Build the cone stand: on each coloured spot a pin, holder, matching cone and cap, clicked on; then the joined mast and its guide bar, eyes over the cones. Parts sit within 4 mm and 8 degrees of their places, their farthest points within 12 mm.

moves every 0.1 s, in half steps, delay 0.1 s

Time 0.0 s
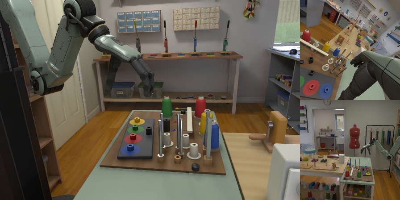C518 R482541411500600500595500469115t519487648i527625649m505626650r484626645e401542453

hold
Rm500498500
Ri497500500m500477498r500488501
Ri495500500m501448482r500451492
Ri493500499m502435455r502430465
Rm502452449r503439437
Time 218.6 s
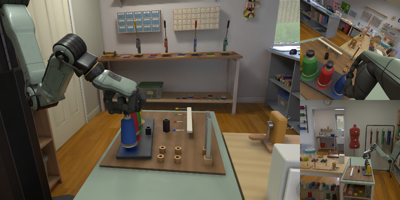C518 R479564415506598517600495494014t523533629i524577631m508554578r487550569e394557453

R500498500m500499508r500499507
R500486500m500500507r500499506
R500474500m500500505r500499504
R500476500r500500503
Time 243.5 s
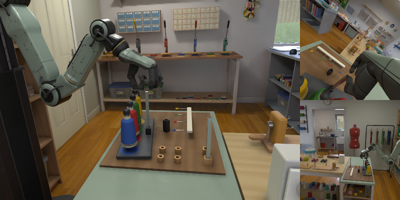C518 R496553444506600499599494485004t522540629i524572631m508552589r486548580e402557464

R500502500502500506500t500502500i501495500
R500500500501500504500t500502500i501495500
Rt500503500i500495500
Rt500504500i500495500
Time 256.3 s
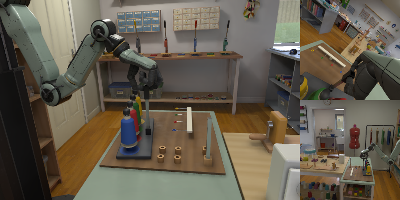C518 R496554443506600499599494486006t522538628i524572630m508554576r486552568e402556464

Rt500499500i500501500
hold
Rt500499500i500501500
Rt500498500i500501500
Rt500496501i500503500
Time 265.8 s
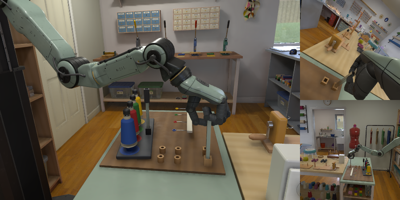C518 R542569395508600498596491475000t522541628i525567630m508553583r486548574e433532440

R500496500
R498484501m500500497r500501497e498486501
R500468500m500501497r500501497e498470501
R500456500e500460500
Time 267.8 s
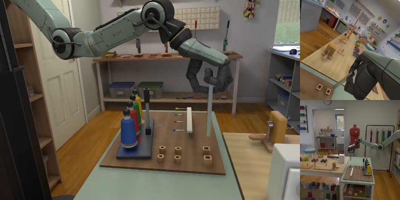C518 R542544395508600498596491475001t522541628i525567630m508554576r486551568e433508440

R475480527500498500500
R462468543500496500500
R449460557500494500500
R442456564500494500500
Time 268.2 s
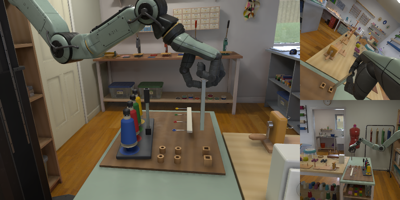C518 R536540401509600498597491476001t522541628i525567630m508554576r486551568e429512443

R439454566501494502500
R439454566501494502500
R440454568501494502500
R440452568502494503500
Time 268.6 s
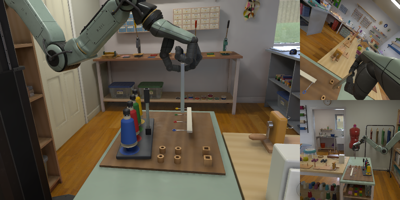C518 R523530414510599497598490481001t522541628i525567630m508554576r486551568e421520450

R440452568502494503500
R440452568501494502500
R442456564501494502500
R448460555502494503500
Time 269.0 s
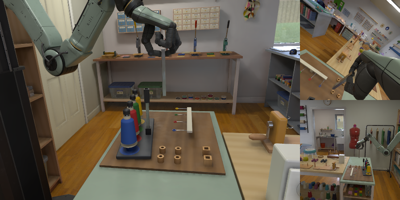C518 R510520429510599498598490485001t522541628i525567630m508554576r486551568e416524455

R458472546
R473490531501496502500
R485506517
R495510506
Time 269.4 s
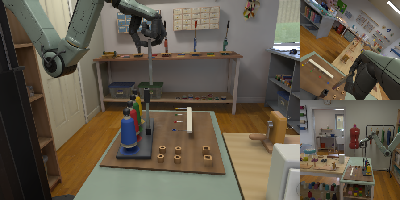C518 R500514439510599498599490488001t522541628i525567630m508554576r486551568e413526458

R500504500501500502500
R500502500
R500500500
hold
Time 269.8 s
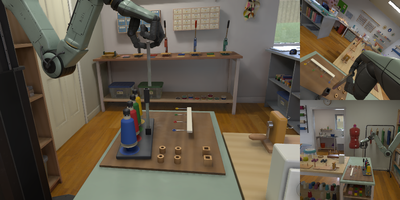C518 R499516440509600499599491488001t522541628i525567630m508554576r486551568e412527459

hold
hold
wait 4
R492502510
R485504517499500498500
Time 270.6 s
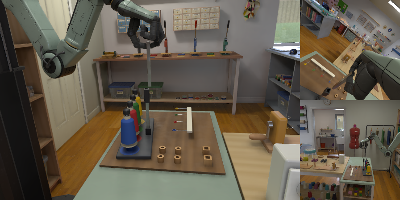C518 R499516440509600499599491488001t522541628i525567630m508554576r486551568e412527459

R484508519
R485512517
R492512510500498500500
R498510504
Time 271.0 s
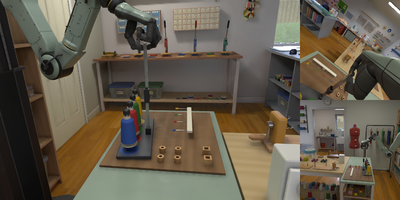C518 R496517443510600498599490488001t522541628i525567630m508554576r486551568e408529462

R500510500
R500510500
R500508500
R500506500
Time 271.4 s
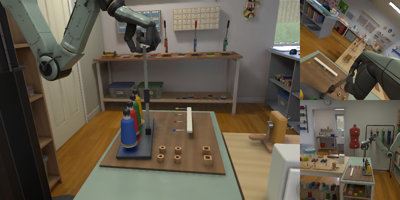C518 R496520444510600498599490489001t522541628i525567630m508554576r486551568e406530462

hold
hold
hold
R500504500t501510496i502490494m500500501
Rt501515494i503485492
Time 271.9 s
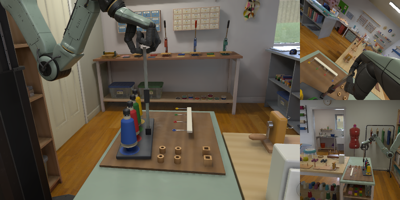C518 R496520444510600498599490489001t522541628i525567630m508554576r486551568e406530462

R500504500t501515493i503485491
R500504500r500501500
R500506500t502515493i503484491m500500499
R500508500
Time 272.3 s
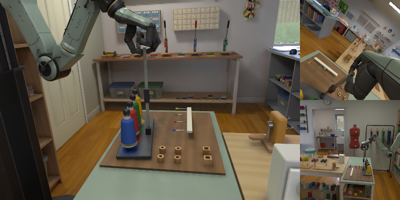C518 R496521444510600498599490489000t522542628i526567630m508554576r486551568e406530463

R500514500500502500500
R498522501
R498526501500504500500
R500524500
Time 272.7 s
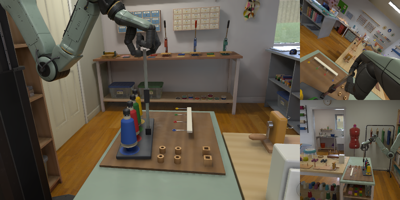C518 R496523444510599498599490488000t522541628i525567631m508554576r486552568e404531463

R500522500498502501500
R500518500498502501500
hold
R500512500
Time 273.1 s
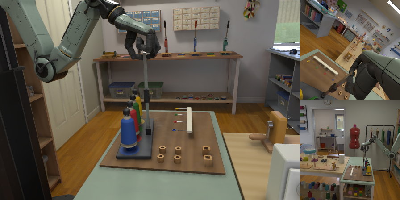C518 R496525444510599498598489486000t522541628i525567631m508554576r486552568e402532465

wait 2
R500508500t501508497i501492496
R500504500t500500501i500499500
R502502499t500499500i500501500
hold
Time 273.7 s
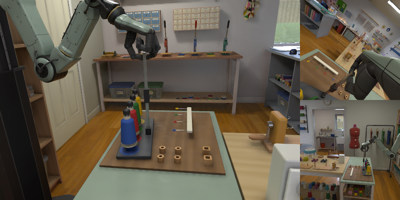C518 R496525444510599498598490486000t522541628i524567631m508554576r486552568e402532465

Rt500499500i500501500
Rt500498500i500501500
Rt500494500i499506500m500500501r500500501
R500498500t501493501i499508500m500499506r500498505
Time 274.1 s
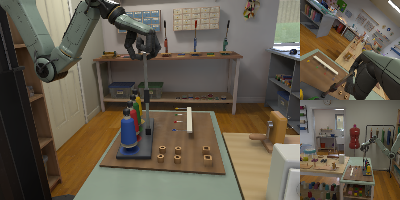C518 R496526444510599498598490486003t521540628i524569631m508554576r486552568e402532465

R500486500t501497501i499506500m500498509r500497508
R500472500t501501501m500498509r500497508
R500464500t500503500m500500507r500499506
R500464500i500499500m500501505r500500504
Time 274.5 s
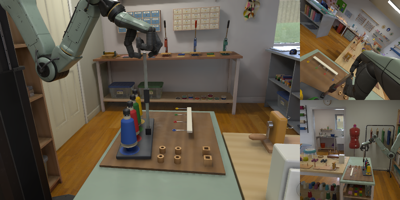C518 R496523444510599498598490486010t522535629i523576631m508552584r486549575e404531464

R500472500r500500503
R500486500
R500494500m500500501
hold
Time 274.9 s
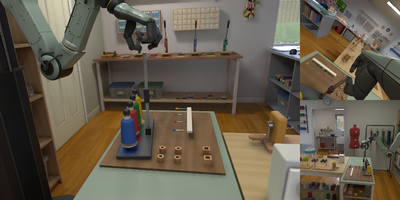C518 R496517444510599498598490486008t522537629i524575631m508553589r486549579e408529462

hold
hold
R500500500502500503500t500502500i501496500
R499502498503500508500t500504500i501495500
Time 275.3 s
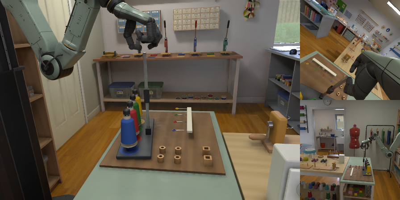C518 R496517444509600498599490486008t522537629i524575631m508553589r486549580e408529462

R499502498502500511500i501495500
R500502500501500509500t500503500i500495500
R500500500502500506500t500503500i500495500
Ri500495500
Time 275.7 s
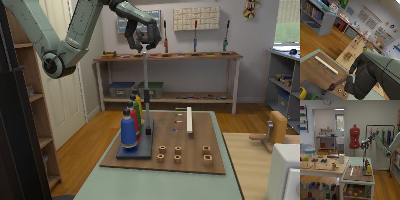C518 R495517444503600499599497486001t522541629i524569631m508553589r486549580e411527461

R500500500501500502500t500504500i501495500
Rt500504500i501496500
Rt500504500
Rt500504500
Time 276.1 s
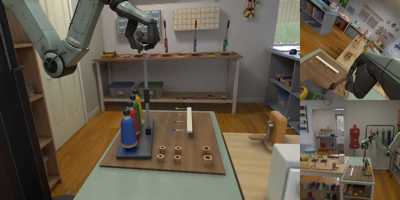C518 R495517444502600500599498486000t522545629i525563631m508553589r486549580e412527461

Rt500505500
Rt500502498i500497498
R499502498t500502498m500500496r500500496
R499508498
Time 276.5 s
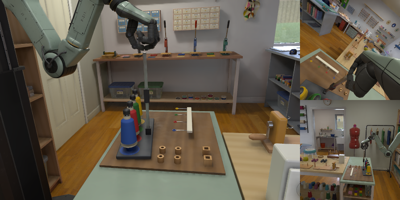C518 R495517444502600500599498486000t522548629i525563631m508553589r486549580e412527461

R500516500m500500496
R500520500m500500497r500501497
R500520500m500500497
R500524500t501504498i501496499
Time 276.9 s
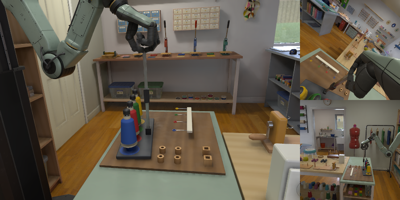C518 R495519444502600500599498486000t522547628i525562629m508553584r486549575e411528461

R502532499t502510496i502491496r500500499
R502536499t503516493i503486493m500500497r500501497
R502538499m500500496
R502538499t502514494i500488495r500501497
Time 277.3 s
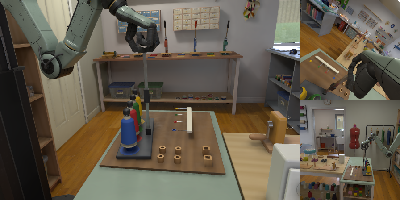C518 R495520444504600500599496486000t522548626i527561627m508553581r486550572e410528462

Rm500500497r500501497
Rm500501497r500501497
hold
R502536499
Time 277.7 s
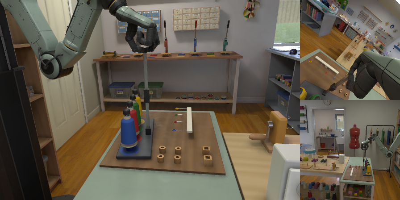C518 R495520444505600500599496486000t521548626i526561627m508553577r486551568e409528462

R502526499r500500499
R502512499
R501490497
R499470498
